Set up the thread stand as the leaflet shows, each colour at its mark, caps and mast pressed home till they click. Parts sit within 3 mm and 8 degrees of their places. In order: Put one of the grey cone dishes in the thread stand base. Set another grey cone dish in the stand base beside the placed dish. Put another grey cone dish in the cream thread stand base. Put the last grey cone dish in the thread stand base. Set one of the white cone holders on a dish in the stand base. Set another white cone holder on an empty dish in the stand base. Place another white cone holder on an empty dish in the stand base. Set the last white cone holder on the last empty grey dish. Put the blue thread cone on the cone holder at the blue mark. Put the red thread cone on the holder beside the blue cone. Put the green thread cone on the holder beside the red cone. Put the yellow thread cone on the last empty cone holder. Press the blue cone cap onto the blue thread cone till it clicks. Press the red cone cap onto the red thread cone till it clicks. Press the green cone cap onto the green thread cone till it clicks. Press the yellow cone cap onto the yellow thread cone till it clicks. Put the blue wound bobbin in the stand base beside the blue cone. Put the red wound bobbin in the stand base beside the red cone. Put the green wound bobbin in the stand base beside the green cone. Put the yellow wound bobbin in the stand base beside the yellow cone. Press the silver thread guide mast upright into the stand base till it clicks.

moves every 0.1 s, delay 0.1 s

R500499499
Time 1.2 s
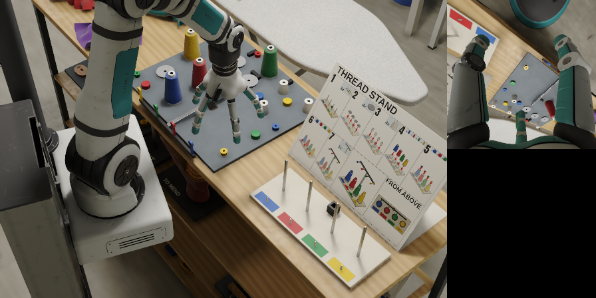C547 R501793555500600500468500595158t500410647i585472647m553573647r447573647l415472647e459658497

B500504503
B501513510
B503525521
B504537531
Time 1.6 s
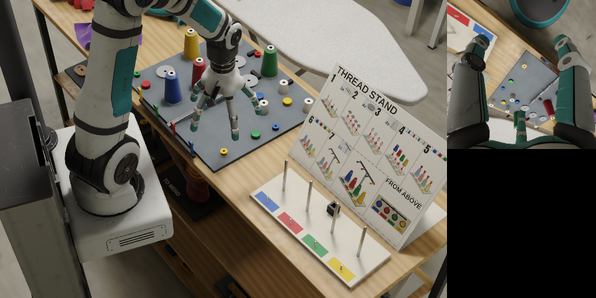C547 R499792559500600500466500594158t500410647i585472647m553573647r447573647l415472647e458658499

B505547538
R498500501 B505554544
B505558548
B504559549
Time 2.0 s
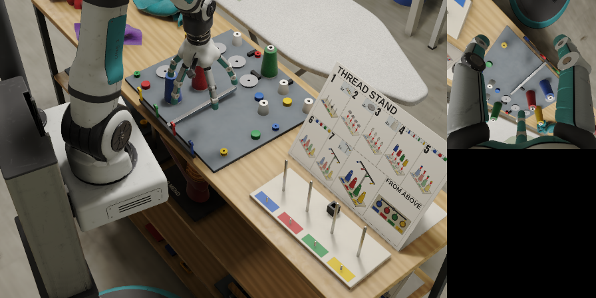C547 R483793588500600500455500589158t500410647i585472647m553573647r447573647l415472647e450658521

B504557547
B504552543
B504544536
B503534528
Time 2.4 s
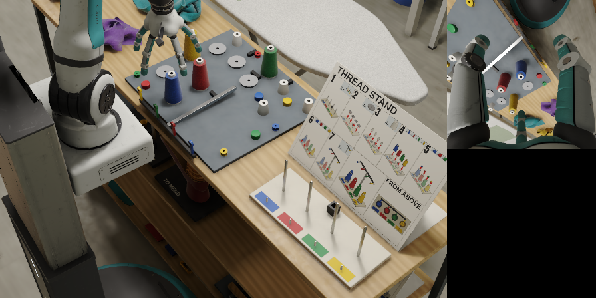C547 R459793617500600500443500582158t500410647i585472647m553573647r447573647l415472647e436658547

B502522519
B501510509
hold
hold
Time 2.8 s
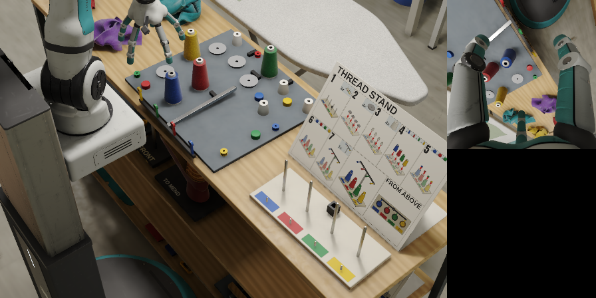C547 R450793626500600500440500580158t500410647i585472647m553573647r447573647l415472647e428657557

hold
hold
hold
hold
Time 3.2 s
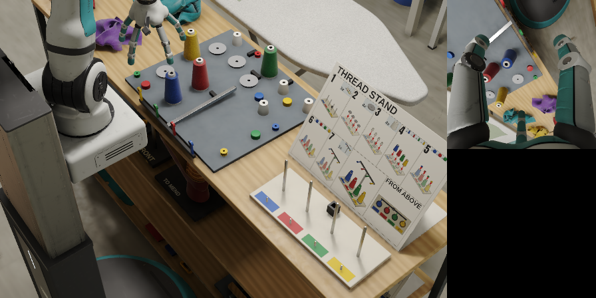C547 R450793626500600500440500580158t500410647i585472647m553573647r447573647l415472647e429658557

hold
hold
R500501499
R500507499e500508501
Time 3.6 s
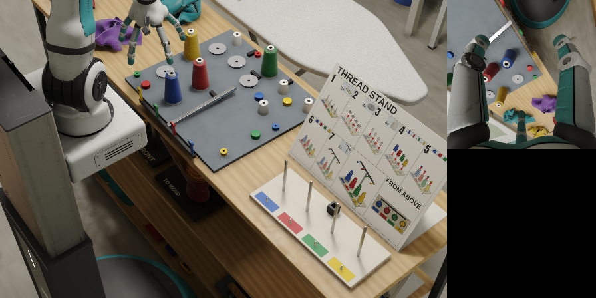C547 R450793626500600500440500580158t500410647i585472647m553573647r447573647l415472647e429658557

R500516499e500517500
R500522498e500523501
R500524498e501523503
R500524499e501522503
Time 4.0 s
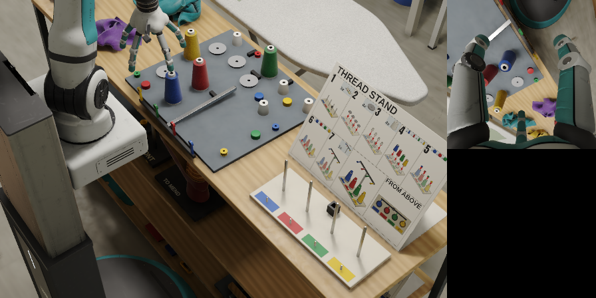C547 R450802626500600500440500580158t500410647i585472647m553573647r447573647l415472647e429666558

R500519499e500521500
R500511499e498517495
hold
hold
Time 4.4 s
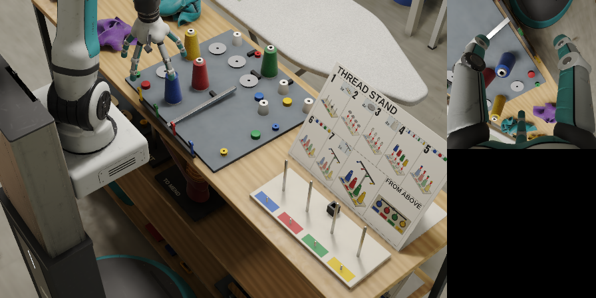C547 R450808626500600500440500580158t500410647i585472647m553573647r447573647l415472647e429672557

hold
hold
hold
R505494498t500503500i497501500m498498500r502498500l503501500
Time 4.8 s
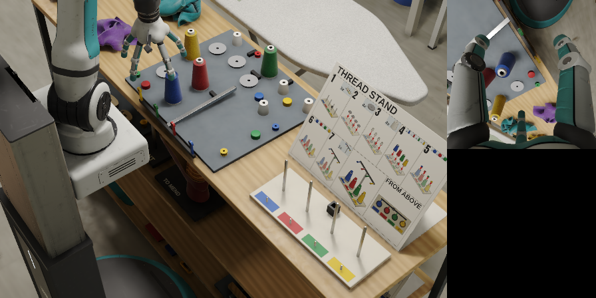C547 R450807626500600500440500580158t500410647i585472647m553573647r447573647l415472647e429673557

R513489498500502500500t500506500i494502500m496495500r504495500l506502500
R524490498500508500500t500509500i491503500m495492500r505492500l509503500
R532493498500513500500t500510500i490503500m494492500r506492500l510503500
R533497499500516500500t500509500i490503500m494491500r506491500l510503500
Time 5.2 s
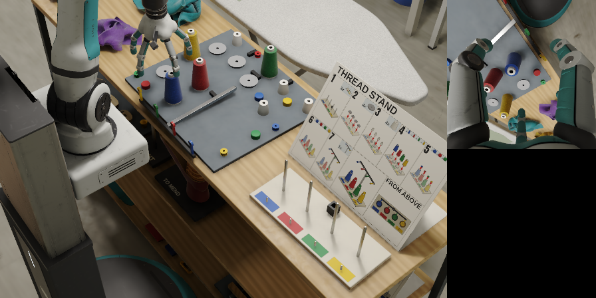C547 R459804626500600500448500586144t500420647i576475647m547565647r453565647l424475647e431672556

R530499501500517500500t500507500i490503500m494491500r506491500l510503500
R527500501500517499500t500505500i490503500m494491500r506491500l510503500
R525500501500517499500t500505500i490504500m494491500r506491500l510504500
R523501501500517500500t500506500i490504500m493491500r507491500l510504500
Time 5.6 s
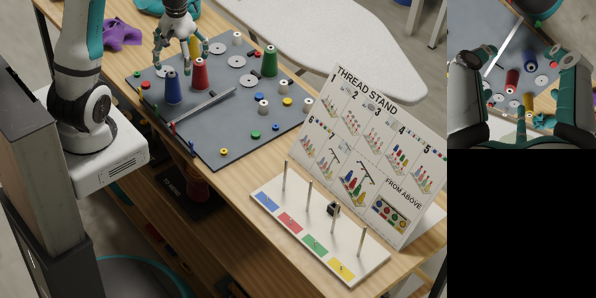C547 R470804627500600500468500595124t500427647i565478647m541555647r459555647l435479647e435674558

R521501501500517500500t500508500i490504500m493491500r507491500l510504500
R521501502500517499500t500508500i489503500m493491500r507491500l511503500
R521501503500517499500t500509500i489503500m493491500r507491500l511503500
R520501503500517500500t500509500i489503500m493491500r507491500l511503500
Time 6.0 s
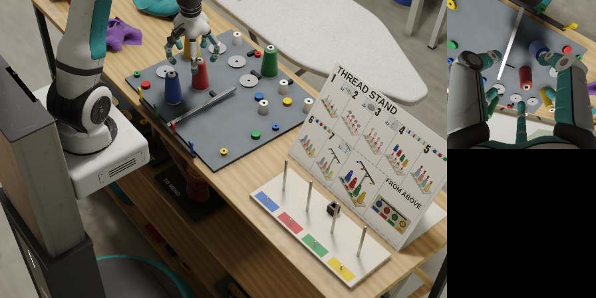C547 R481805628500600499497501600097t500438647i552483647m532544647r468544647l448483647e440676562

R520501504501517500500t500509500i489504500m493491500r507491500l511504500
R520502504501517499500t500509500i495502500m497496500r503496500l505502500
R520502504500517499500t500509500i495502500m497496500r503496500l505502500
R520503505500517500500t500510500
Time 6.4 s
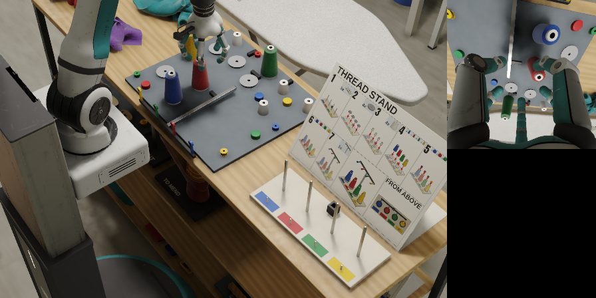C547 R490806630500600500522500598078t500449647i543486647m526536647r474536647l457486647e445679565

R520503505500517500500t500506500
R520504506500517500500t500506500
R521505507500517500500t500506498i491503497m495492497r505492497l509503497
R523507508501517499500t500502500i499500500m500499500r500499500l501500500
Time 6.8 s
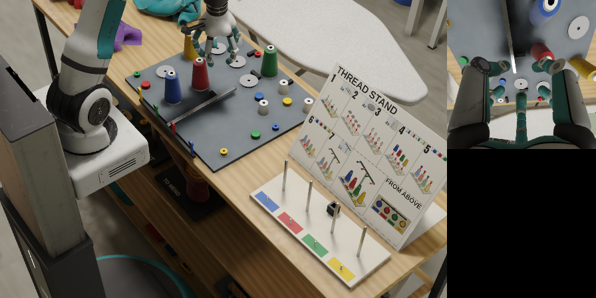C547 R499808634499600499546501589067t500458647i539487647m524533647r476533647l461487647e450683569

R525508510501517499500m501501500r499501500
R527512512500517500500
R529518514500516500500
R529527515500511500500
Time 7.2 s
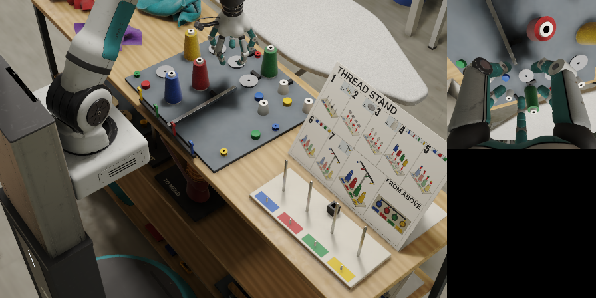C547 R508813638499600499565501576068t500458647i539487647m525533646r475533647l461487647e456689573

R527533514501505499500
R520536511501502499500
R512535507
R505526502
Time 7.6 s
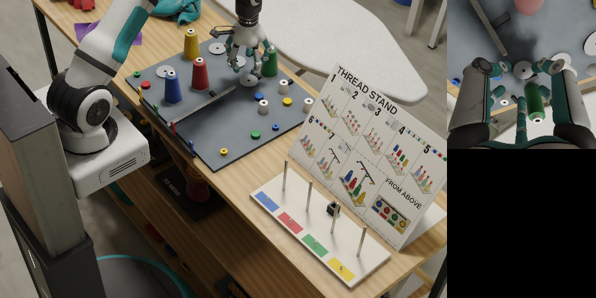C547 R519829645500600499571501571068t500458647i539487647m525534647r475534647l461487647e466704583

R501516500
R500506499
hold
R500499499
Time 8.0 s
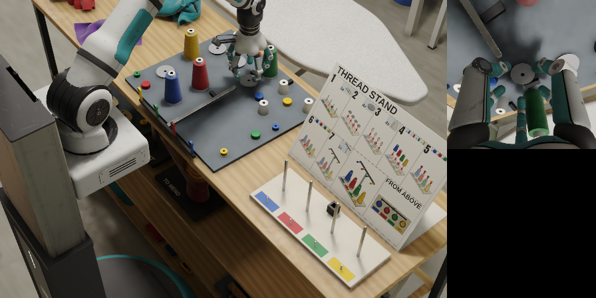C547 R520834645500600500570500571068t500458647i539487647m525534647r475534647l461487647e468707585

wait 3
R499498498
R499498497
hold
hold
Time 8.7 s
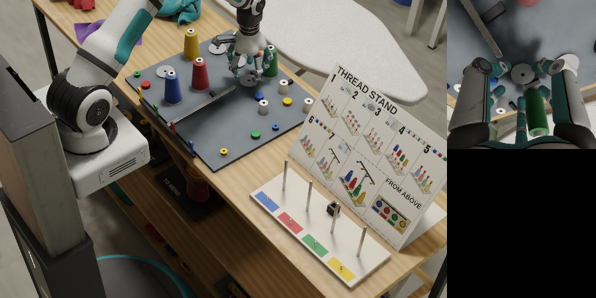C547 R519833645500600500570500571068t500458647i539487647m525534647r475534647l461487647e468706584

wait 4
R500505499
R499512499
R499517499
R499518499
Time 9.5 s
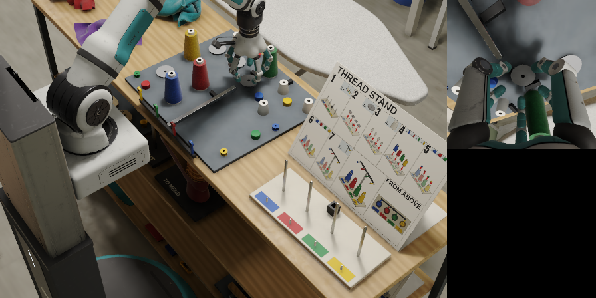C547 R519836645500600500570500571068t500458647i539487647m525534647r475534647l461487647e468708585

R500515499
R500509499
R500504499
Rm500503501
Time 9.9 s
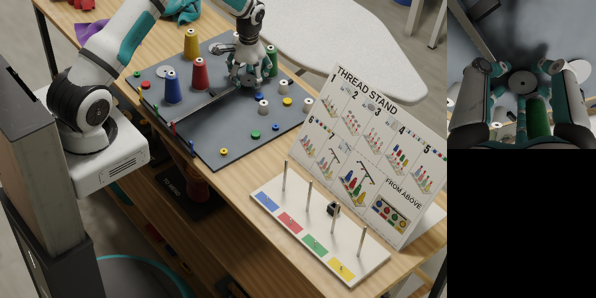C547 R519842645500600500570500571067t500458647i539487647m525532646r475534647l461487647e470711587

hold
R500500499t500503500i498501500m499502501r501499500l502501500
Rt500506500i494502500m497499501r503496500l506502500
Rt500509500i491503500m495496501r505493500l509503500
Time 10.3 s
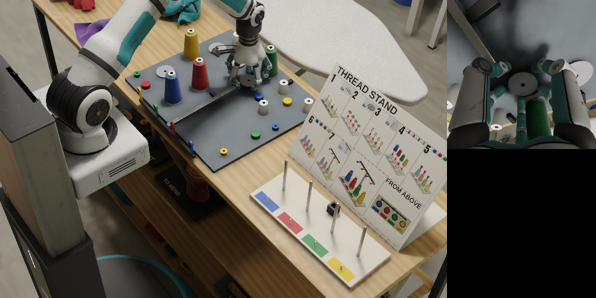C547 R519843645500600500570500571066t500458647i539487647m525531646r475534647l461487647e470712587

Rt500511499i489503499m493493500r506491500l511503499
Rt500511500i492502500m499502500r508490500l508502500
Rt500506500i495502500r502500500l501500500
Rt500503498i496501498m495496498r504496498l505502498
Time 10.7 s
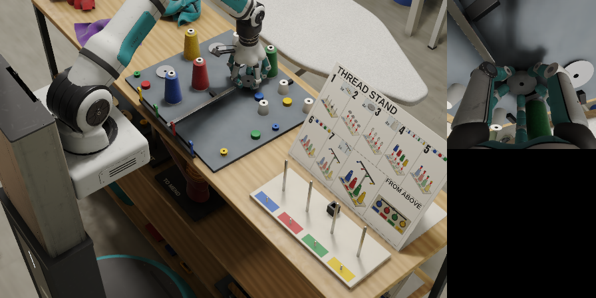C547 R519843645500600500570500571052t500469648i530490647m522528647r479527648l470490648e470712587

Rt500505496i492503496m492490496r506492495l509504496
Rt500505497i492502496r507491496
Ri494502498m495493498l507503498
Ri494502498m495495498l507503497
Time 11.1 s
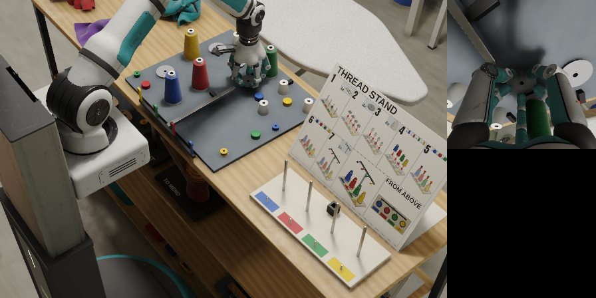C547 R519843645500600500570500571043t500473645i526491645m519525645r482524646l473490646e470712587

Rt500503499i493503497m494494497r505494497l508503496
Rt500504499i492503497m494493497r506493497l509504496
R499500498t500504498i491503496m493492496r507492496l510504495
R499493497t500505498i490504496m492491496r507491496l512505495
R500484494t500506497i488504495m492490495r508490495l513505494
R503474483500499500500t500507497i487504494m491489494r509489494l514505494
R505470469500498500500t500508496i486505493m490488493r510488493l515506493
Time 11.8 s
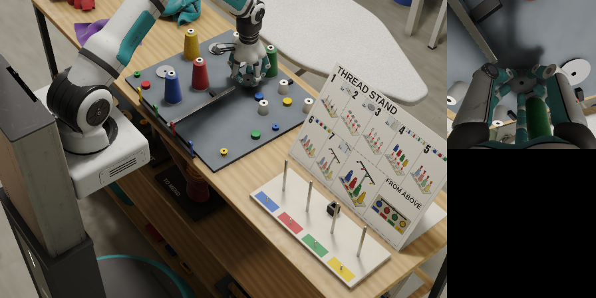C547 R519839644500600500570500571042t500474645i526491646m519524646r482524646l473490646e469707584

R508471457500496500500t500509496i485505493m489487493r510487493l516506492
R509474451500494501500t500510496i484506492m489486492r511486492l517507492
R510478449500493501500t500510495i483506491m488485491r512485491l519507491
R510480448499492500500t500511494i482506490m487484490r512484490l520507490
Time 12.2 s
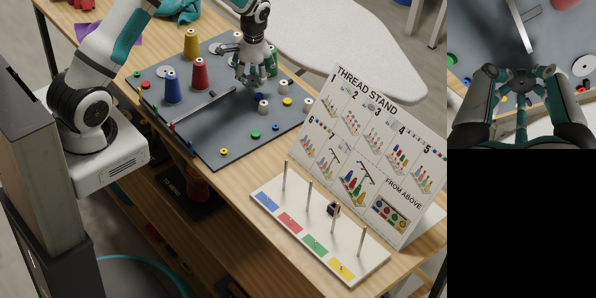C547 R523827626500600501565500576042t500474645i526491646m519524646r482524646l473490646e467695572

R509481447499491500500t500512494i481507490m487483490r513483490
R509481447500491500500
R510482447500490500500
R510483447499490500500
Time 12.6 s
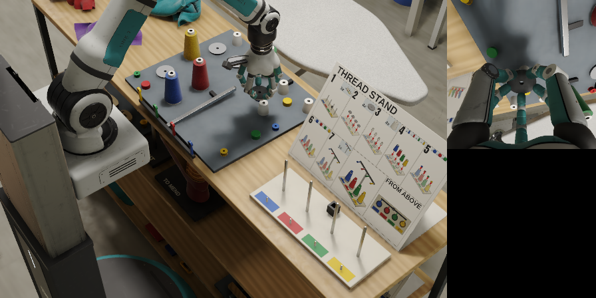C547 R527819604500600501555499584042t500474645i526491646m519524646r482524646l473490646e465686559

R510484446499490500500
R510484446499490500500
R510485446500490500500
R510486447500490500500
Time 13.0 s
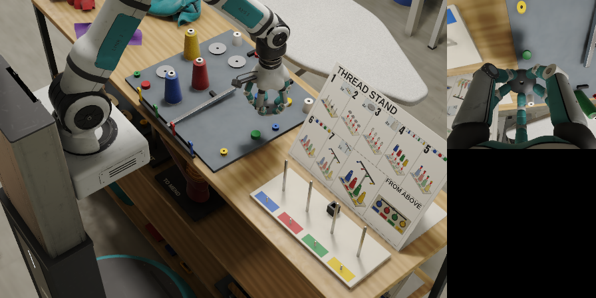C547 R532813581500600500541500591042t500474645i526491646m519524646r482524646l473490646e463681547

R510486447499491500500
R509487446499492500500
R509489446499493500500
R510491446499495500500
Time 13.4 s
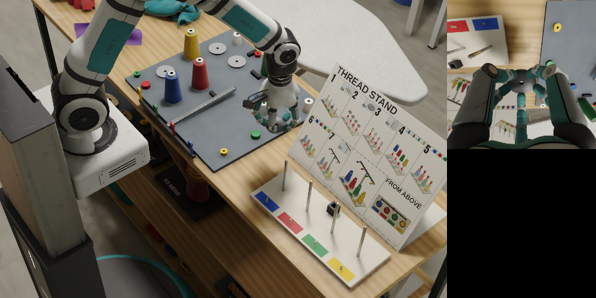C547 R536807558500600501529500596042t500474645i526491646m519524646r482524646l473490646e461678538

R509495452499497500500
R507500460
R504504473
R502507486
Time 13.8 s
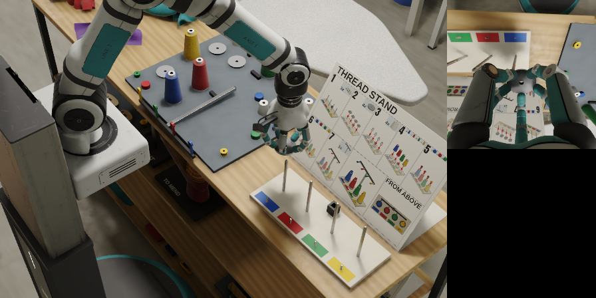C547 R540806541500600500525500597042t500474645i526491646m519524646r482524646l473490646e462678533

R500505495
hold
hold
hold
hold
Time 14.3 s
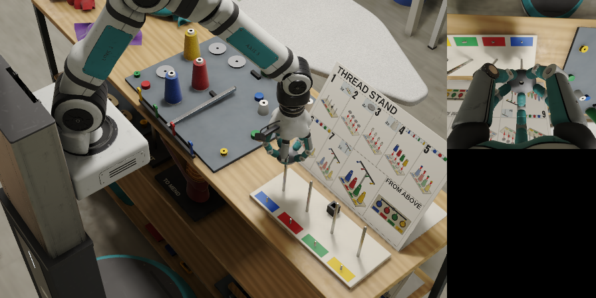C547 R541808537500600499525501597042t500474645i526491646m519524646r482524646l473490646e463679532

R499499500
hold
R499499500
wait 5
R500503500
R500507500
R500511499
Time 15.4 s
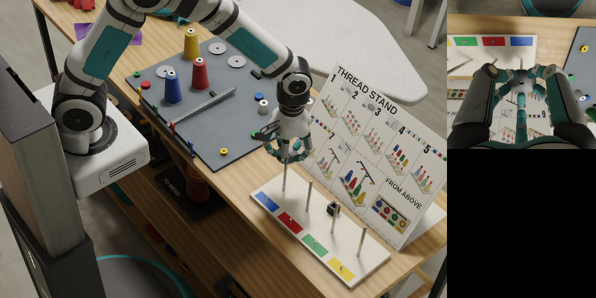C547 R541809537500600499525501597042t500474645i526491646m519524646r482524646l473490646e465680532

R499514499
R498519499
R499524500
R499527500
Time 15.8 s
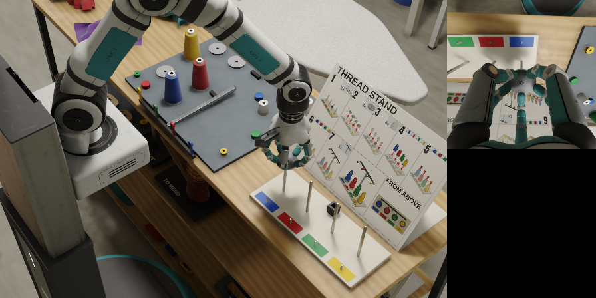C547 R541815537500600499525501597042t500474645i526491646m519524646r482524646l473490646e468682532

R499527499
R499527499
R499527499
R499527500
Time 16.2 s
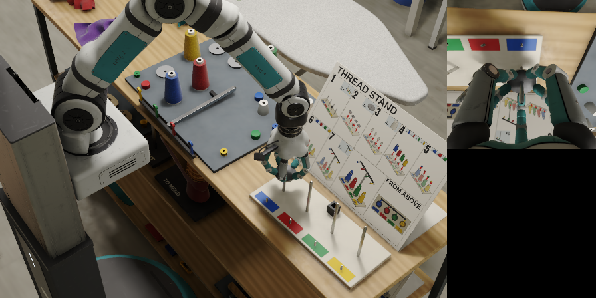C547 R541827537500600499525501597042t500474645i526491646m519524646r482524646l473490646e475687533

R499525500
R499518500
R499510499
hold
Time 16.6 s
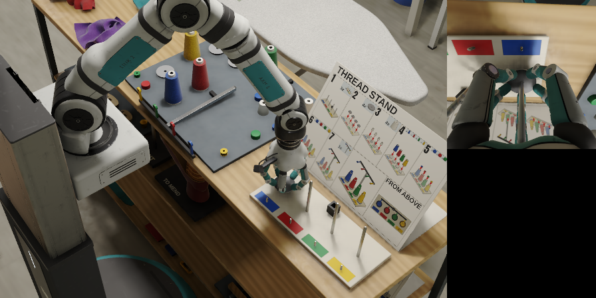C547 R541838537500600499525501597042t500474645i526491646m519524646r482524646l473490646e482693533

hold
R499499500
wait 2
Rt500507496i487505493m490488493r509488493l514506493
Rt500498500i499501498m497498498r502497498l502502498
Rt500491502i507498501m502504501r497504501l494499501
